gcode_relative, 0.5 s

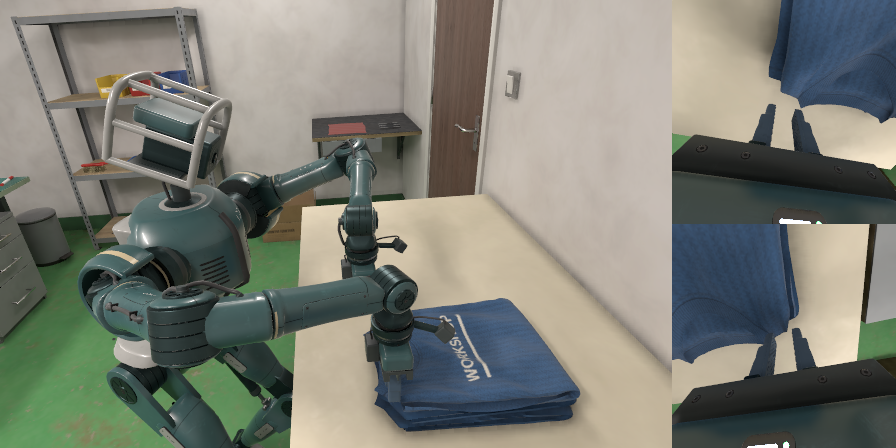R 536 -146 883, 1 -1 -100, 39 -92 1, 24. L 427 47 900, 1 2 -100, 38 -92 -1, 24. Base. Camera 654 -660 1467, -33 83 -44, 94 35 -6

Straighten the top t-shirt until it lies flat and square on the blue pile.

T1 G91 G1 X2.4 Y1.0 Z-10.9
